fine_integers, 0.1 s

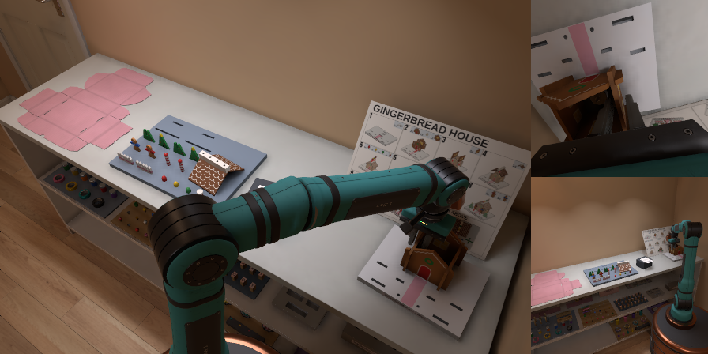R 445 -457 78, 0 0 -100, 41 91 0, 22. Camera -227 -277 959, 66 21 -72, 25 -97 -5
44540,-45680,7754,-6579,-30695,-55,2210

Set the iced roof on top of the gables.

44481,-45634,8304,-6583,-30694,-48,2210
